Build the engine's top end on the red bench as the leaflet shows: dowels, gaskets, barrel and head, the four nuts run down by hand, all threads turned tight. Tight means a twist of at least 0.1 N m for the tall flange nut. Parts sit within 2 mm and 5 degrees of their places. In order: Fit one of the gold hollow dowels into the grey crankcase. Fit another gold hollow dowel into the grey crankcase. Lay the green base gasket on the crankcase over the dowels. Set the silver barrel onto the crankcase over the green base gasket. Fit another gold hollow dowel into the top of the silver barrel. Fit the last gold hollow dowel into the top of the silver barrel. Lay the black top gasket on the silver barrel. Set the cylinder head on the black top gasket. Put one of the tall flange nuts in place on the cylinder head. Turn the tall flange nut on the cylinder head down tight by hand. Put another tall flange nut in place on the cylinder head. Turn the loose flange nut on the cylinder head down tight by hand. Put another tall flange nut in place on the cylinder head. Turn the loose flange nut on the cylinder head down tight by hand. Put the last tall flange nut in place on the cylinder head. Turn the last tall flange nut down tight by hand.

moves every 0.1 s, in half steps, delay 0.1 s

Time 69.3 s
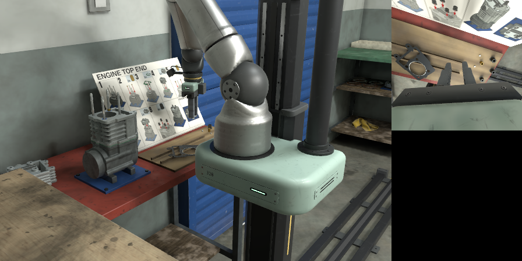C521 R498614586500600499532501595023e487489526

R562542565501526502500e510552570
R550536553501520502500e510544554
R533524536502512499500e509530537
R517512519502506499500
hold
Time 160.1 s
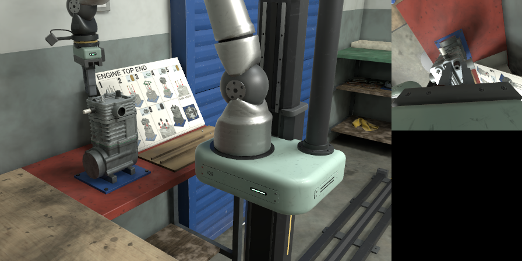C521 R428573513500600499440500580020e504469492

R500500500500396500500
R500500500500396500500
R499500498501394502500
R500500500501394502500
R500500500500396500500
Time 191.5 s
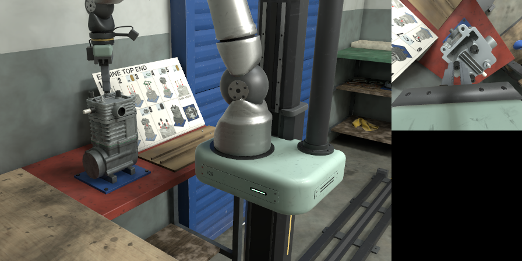C521 R437573523500600499509500400022e507468489

hold
hold
hold
R500500500500454500500
R500500500500410500500
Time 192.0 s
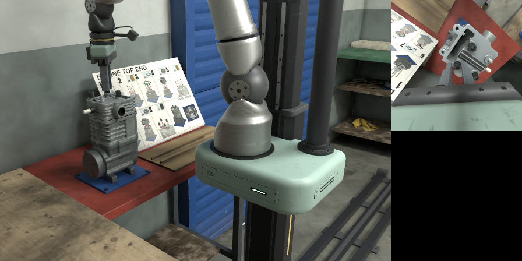C521 R437573524500600500504500400020e507468489

R500500500500396500500
R500500500499394498500e505502511
R500500500499396498500
R500500500498396501500
R499500498498394501500
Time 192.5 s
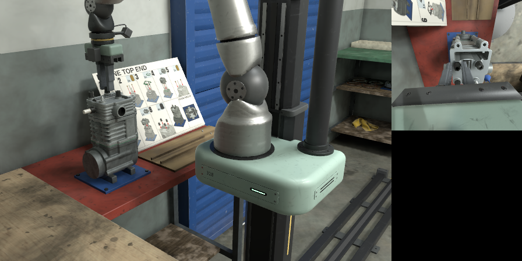C521 R437573524500600500586500449020e508468491

R500500500500396500500
R501500502500396500500
R502500499500394500500
R500500500500394500500
R500500500500394500500
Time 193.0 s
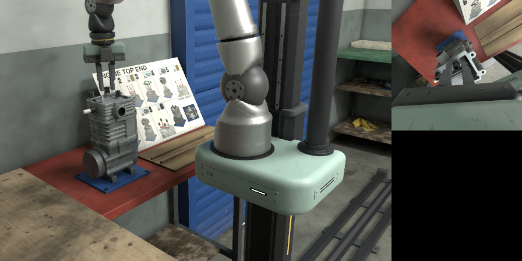C521 R437573523500600500589500546020e508468492

R500500500500396500500e505498511
R500500500500396500500
R501500502500394500500
R499500498500394500500
R500500500500396500500
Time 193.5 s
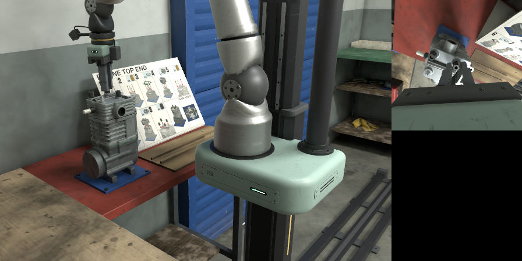C521 R437573524500600500509500600020e509468494

R500500500500396500500
R500500500500396500500
R500500500500394500500
R500500500500394500500
R500500500500394500500e505502513
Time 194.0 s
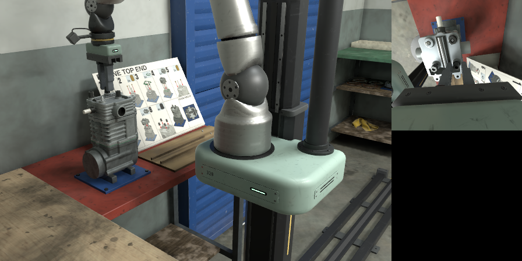C521 R437573523500600500421500561020e509468495

R500500500500396500500
R501498502498396501500
R499498498500394500500
R500500500500402500500
R500502500500440500500
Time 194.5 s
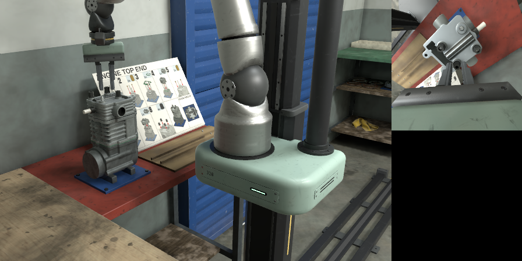C521 R437573523500600500406500466020e511468497

R500500500500480500500
hold
R500500500500500500480
hold
hold
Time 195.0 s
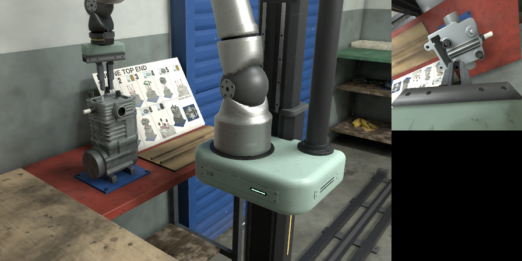C521 R437573523500600500414500450012e511468498

hold
R501500502500508500500
R501500502500546500500
R501500502500584500500
R501500502500602500500
R500500500500606500500
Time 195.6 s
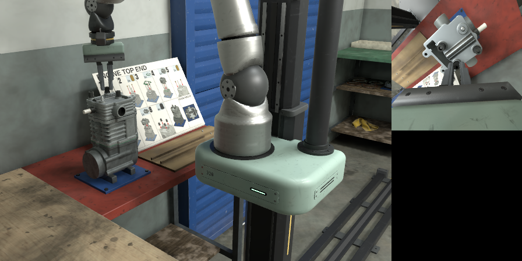C521 R437573523500600500402500481012e510468497

R500500500500606500500
R500500500500604500500e500500500
R500500500500604500500
R501500502500606500500
R501500502500606500500
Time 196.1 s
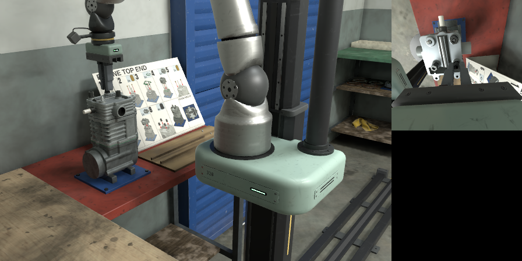C521 R437573523500600500431500573012e510468496

R501500502500606500500
R499500503500606500500
R499500503500606500500
R499500503500604500500
R499500503499604498500
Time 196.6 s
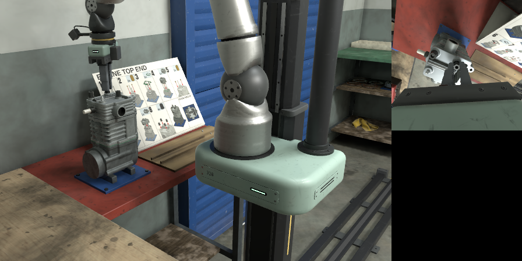C521 R437573523500600500525500597012e509468493

R499500503499606498500
R499500503502606499500
R499500503502606499500e500500500
R499500503500606500500
R500500504500606500500
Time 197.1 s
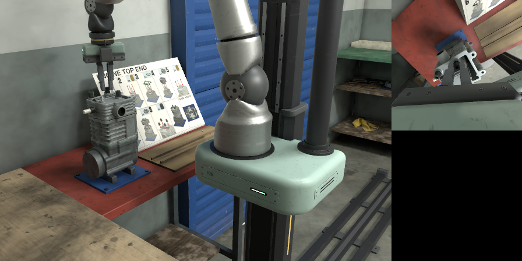C521 R437573523500600500595500531012e508468492

R502500504502604499500
R502500504502604499500
R502500504502606499500
R502500504502606499500
R502500504502606499500
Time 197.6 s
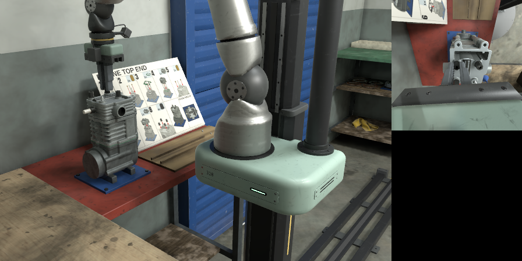C521 R437573523500600499577500436012e507468491

R502500504502606499500
R501500502500598500510
R501500502500560500508
hold
R500502500501502497500
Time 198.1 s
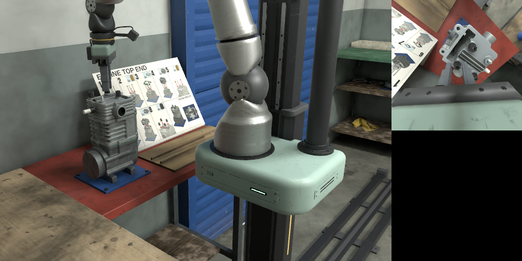C521 R437573523499600499501499400020e507468489

hold
R500500500500500500500
hold
hold
hold
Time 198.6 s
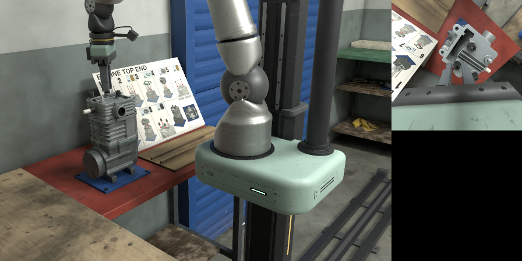C521 R437573523500600500500500400020e506468489

R500500500500456500500e504500509
R500500500500410500500
R501500502500396500500
R499500498500394500500
R500500500500394500500
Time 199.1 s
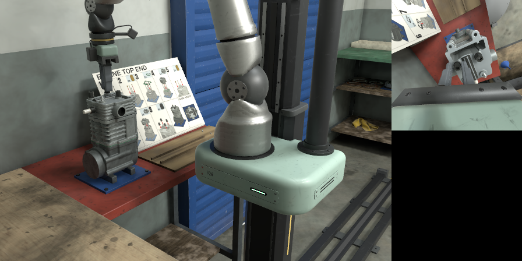C521 R437573524500600500559500419020e507468490

R500500500500396500500
R500500500498396501500
R500500500498394501500
R500500500500394500500
R500500500500396500500e505500511
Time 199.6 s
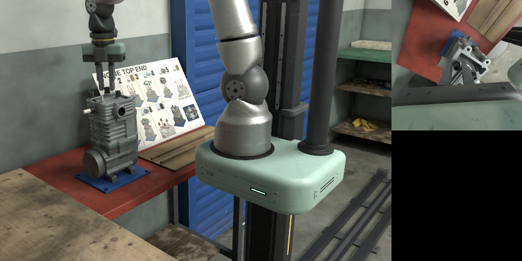C521 R437573524500600500600500507020e508468491

R500500500500394500500
R501500502500394500500
R499500498500394500500
R500500500500396500500
R500500500500396500500
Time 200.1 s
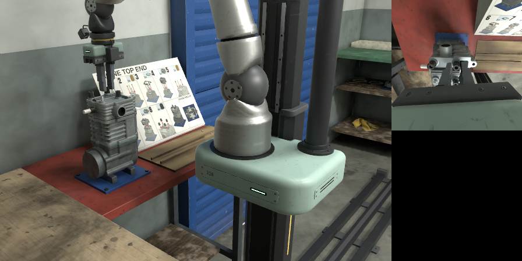C521 R437573524500600500547500588020e509468493

R500500500500396500500
R500500500500394500500
R500500500500394500500
R500500500500396500500e505500511
R500500500500396500500
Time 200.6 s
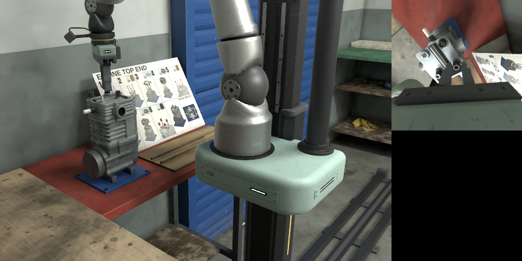C521 R437573523500600500451500587020e509468494

R501500502500394500500
R500500500500394500500
R500500500500396500500
R500500500498396501500
R500500500498394501500
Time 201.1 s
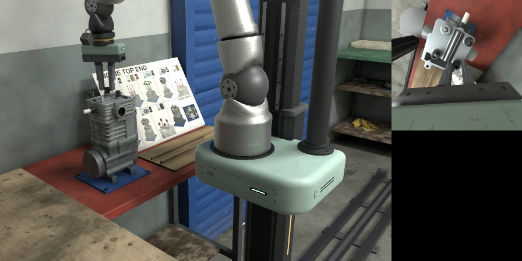C521 R437573524500600500400500505020e510468497

R500500500500402500500e507502512
R500500500500440500500
R500500500500480500500
hold
R500500500501500502480
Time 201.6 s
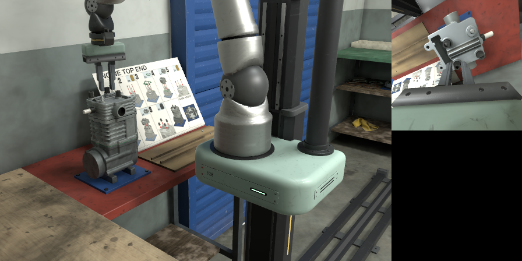C521 R437573523501600500413500450020e511469499

hold
hold
hold
R502500499499508498500
R502500499499544498500
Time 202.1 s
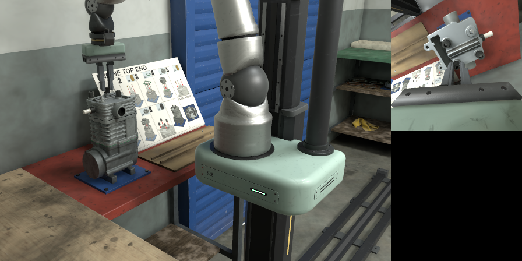C521 R437573523500600500413500451012e511469498

R502500499500584500500
R502500499500602500500
R500500500500606500500
R500500500500606500500
R500500500499606498500
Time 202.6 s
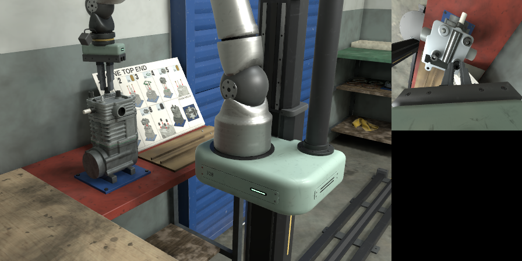C521 R437573523500600500405500531012e510468496

R500500500499604498500
R500500500500604500500
R498500501500606500500
R498500501500606500500e498500501
R498500501500604500500
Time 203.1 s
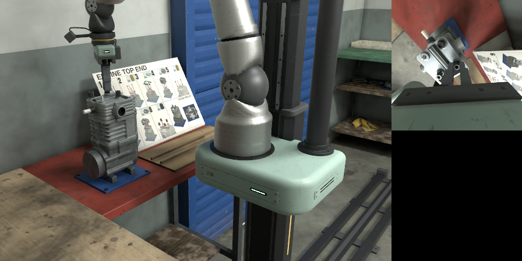C521 R437573523500600500476500597012e509468494

R499500503500604500500
R499500503500606500500
R499500503500606500500
R499500503502606499500
R499500503502606499500
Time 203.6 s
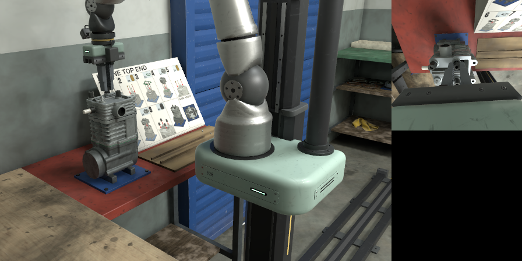C521 R437573523500600499561501579012e509468493

R499500503500606500500
R500500504500606500500
R500500504500604500500
R500500504502604499500e500500500
R502500504502606499500
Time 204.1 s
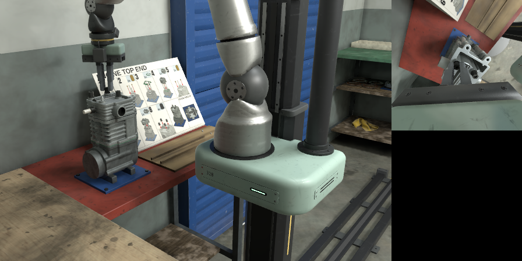C521 R437573523500600499598500481012e508468491

R502500504500606500500
R502500504500604500500
R502500504502606499500
R502500504502606499500
R502500504500598500510
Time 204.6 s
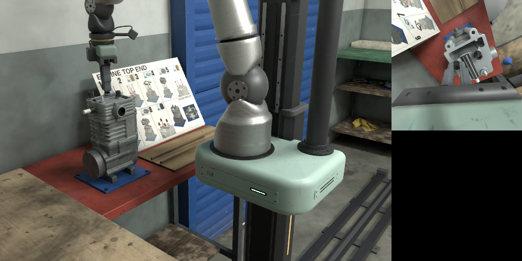C521 R437573523500600500536500407012e507468490

R503500503500560500508
hold
R499500498502502499500
hold
R500500500500500500500
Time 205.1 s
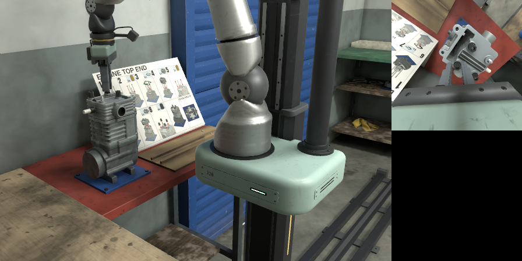C521 R437573523500600500500500400020e507468489

hold
hold
hold
R500500500500456500500
R500500500500410500500
R500500500500396500500e503500512
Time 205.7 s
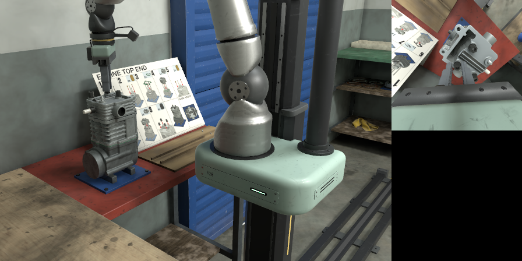C521 R437573524500600500513500401020e507468489

R500500500500396500500
R500500500500396500500
R499500498500394500500
R500500500500394500500
R501500502500394500500
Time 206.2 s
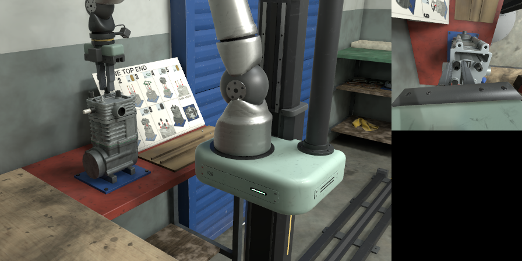C521 R437573523500600500591500458020e508468491

R500500500500396500500
R500500500500396500500
R500500500500394500500
R500500500500394500500e503502512
R500500500500396500500
